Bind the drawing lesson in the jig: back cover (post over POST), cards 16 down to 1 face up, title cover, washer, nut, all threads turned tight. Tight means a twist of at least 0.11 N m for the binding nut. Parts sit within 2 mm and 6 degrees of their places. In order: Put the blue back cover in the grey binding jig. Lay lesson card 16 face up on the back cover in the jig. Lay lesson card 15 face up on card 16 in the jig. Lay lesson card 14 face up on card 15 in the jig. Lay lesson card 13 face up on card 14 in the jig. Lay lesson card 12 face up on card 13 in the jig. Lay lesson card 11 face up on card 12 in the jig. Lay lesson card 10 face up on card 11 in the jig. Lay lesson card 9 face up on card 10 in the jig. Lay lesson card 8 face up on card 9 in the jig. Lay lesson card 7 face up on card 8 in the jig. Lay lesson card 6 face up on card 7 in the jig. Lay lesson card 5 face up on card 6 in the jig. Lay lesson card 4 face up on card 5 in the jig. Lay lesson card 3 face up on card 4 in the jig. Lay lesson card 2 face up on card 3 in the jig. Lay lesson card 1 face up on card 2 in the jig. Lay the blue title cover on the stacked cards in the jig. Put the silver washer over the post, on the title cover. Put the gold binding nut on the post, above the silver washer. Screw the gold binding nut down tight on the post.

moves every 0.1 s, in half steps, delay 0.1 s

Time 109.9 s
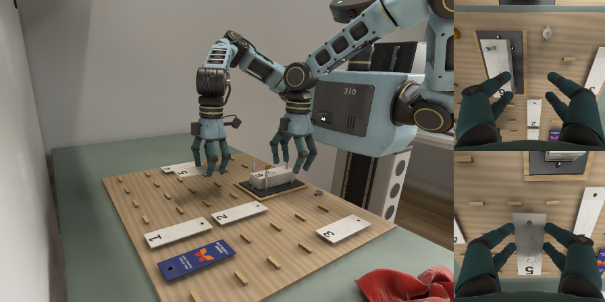C519 R492567419499600499554500416044t519470631i519530631m481530631r481470631e503490491 L545563415499600501554501416055t519535631i519464631m481465631r481536631e597465381

R643470550e528446537 L572536377e580526419
R643480550 L574542379e583548401
R643490550 L573544380e589574389
R642496547 L570544385e597604380
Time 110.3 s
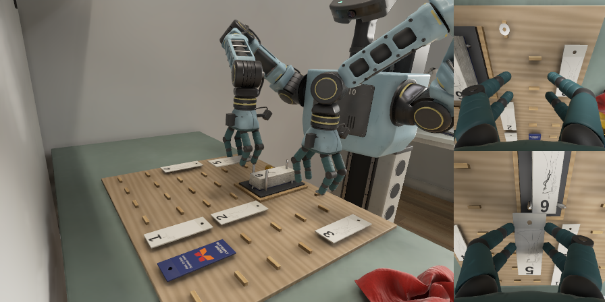C519 R514562426499600499554500416044t519470631i519530631m481530631r481470631e507481498 L556568396499600501554501416055t519535631i519464631m481465631r481536631e611468368

R634498546 L560540403e595616393
R619500543 L549532422e584612417
R594500536e532470496 L535522446e561584447
R567500527e533470494 L521514466e538554470
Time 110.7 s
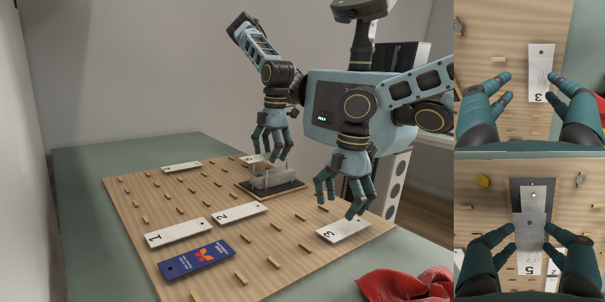C519 R534562433499600500554500416044t519470631i519530631m481530631r481470631e512475500 L565574381499600502554502416055t519535631i519464631m481465631r481536631e626485351

R540504516e526476491
R520510509e517488490 L506504492
R507514505
R503512502
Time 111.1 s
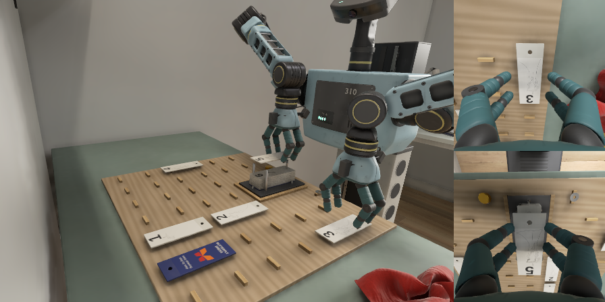C519 R540563435500600500554500416044t519470631i519530631m481530631r481470631e517471498 L567575378500600501554501416055t519535631i519464631m481465631r481536631e631491347

R501508503
L501498503
hold
hold
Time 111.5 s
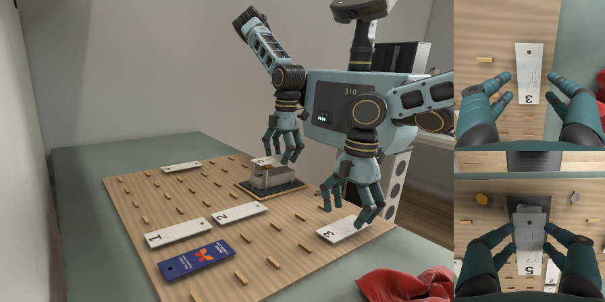C519 R540564435500600500554500416044t519470631i519530631m481530631r481470631e517471498 L567575377500600500554500416055t519535631i519464631m481465631r481536631e631492347

hold
hold
hold
R501500503 L501498503
R499500502
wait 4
R502502504499498502500
R504504505
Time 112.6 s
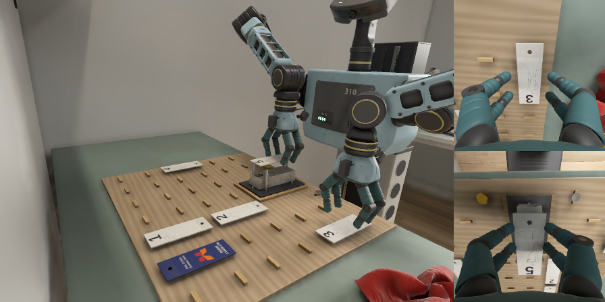C519 R540564435500600500554500416044t519470631i519530631m481530631r481470631e517471498 L567575378500600500554500416055t519535631i519464631m481465631r481536631e631492347

R504508505
R502512504500498500500
R501516503e504498488
R501518503e506498487
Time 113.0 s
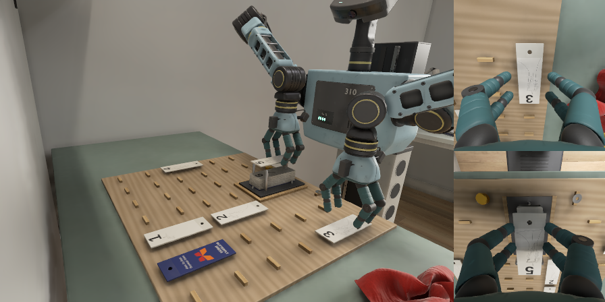C519 R540565436500600500555500416044t519470631i519530631m481530631r481470631e517471497 L567575378500600500554500416055t519535631i519464631m481465631r481536631e631492347

hold
R502508501
hold
hold
